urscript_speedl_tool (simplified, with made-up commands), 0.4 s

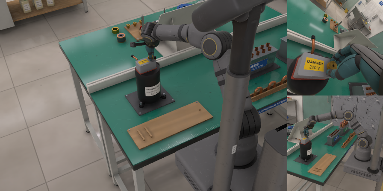R -26 860 1253, -1 100 -1, 7 1 100, 18, tips 12 23 104, 20 54 105, 5 53 104. Base. Camera 1099, -5 66 75, 100 7 0

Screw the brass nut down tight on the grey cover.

speedl(in_tool([0.001, 0.001, -0.002, -0.01, 0.02, 0.91]), a=5)
rq_move(246)
set_thumb([0.000, 0.000, 0.000])
set_index([0.000, 0.000, 0.000])
set_middle([0.000, 0.000, 0.000])
set_base([0.000, 0.000, 0.000])
